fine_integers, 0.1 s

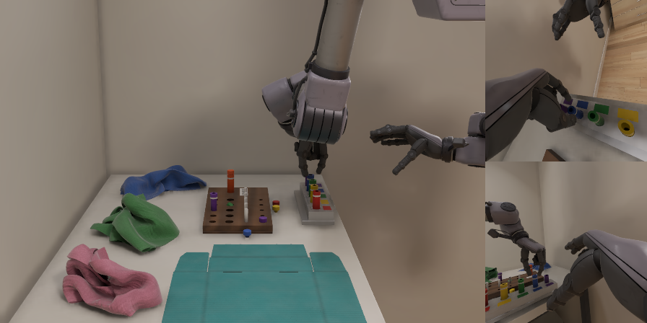R 489 61 131, -6 89 -44, 70 35 62, 96, tips 15 -12 123, 26 105 124, 5 106 125, -16 106 122, -40 102 103. L 480 248 88, 0 0 -100, -69 72 0, 16, tips 15 -25 124, 22 -68 125, 5 -43 73, -11 -41 64, -27 -38 58. Base. Camera -1129 424 533, 97 0 -25, 0 -100 0
48865,6053,13150,-8462,-21870,-13200,9600,1505,-1210,12305,2592,10547,12442,500,10636,12531,-1610,10621,12173,-3973,10204,10317,47969,24788,8837,11695,-29135,48,1556,1507,-2491,12431,2233,-6777,12516,500,-4316,7290,-1141,-4082,6432,-2722,-3831,5808,0,0,0

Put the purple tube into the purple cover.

48851,6041,13145,-8462,-21871,-13201,9600,1499,-1201,12307,2591,10539,12445,500,10631,12533,-1610,10615,12175,-3972,10200,10320,46894,27219,10037,11313,-29286,48,1559,1542,-2535,12432,2258,-6783,12515,500,-4330,7345,-1156,-4069,6577,-2742,-3804,5858,0,4,0
